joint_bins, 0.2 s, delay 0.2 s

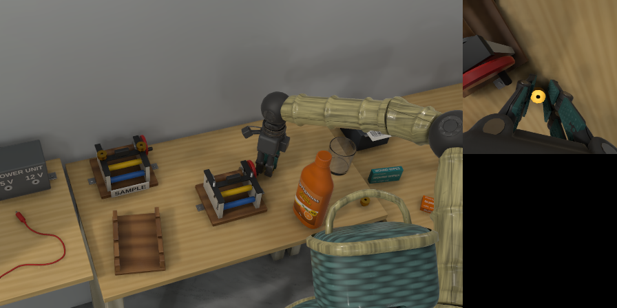R joints 113 10 54 82 -61 -64 -9, 817 76 31, 0 0 -100, 92 -38 0, 25. Torso joints 548. Camera -385 256 1356, 68 -4 -73, 3 -100 8

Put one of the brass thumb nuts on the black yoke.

137 129 131 127 135 120 137 48 128
